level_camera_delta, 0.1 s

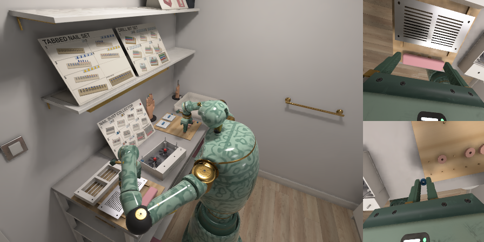R 91 880 1219, 0 100 0, 41 0 91, 16. L -197 817 636, -1 100 -1, 43 1 90, 110. Base. Camera 971, 4 55 84, 100 -7 0

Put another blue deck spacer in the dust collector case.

R474490450499500500484 L500500500
